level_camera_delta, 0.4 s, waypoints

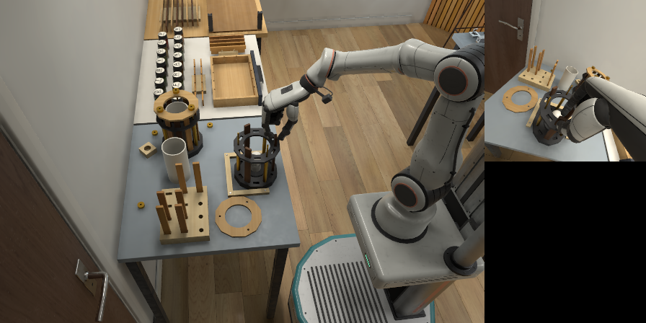R 116 920 875, -7 98 -19, -100 -6 5, 4, tips 21 48 176, 22 85 178, 9 62 98, -14 58 87, -31 57 79. Base. Camera 1950, 0 77 64, 100 0 0

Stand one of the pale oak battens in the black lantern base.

R500499500500500500501t500499501i500499500m499501507r500500505l500500504 B500500500
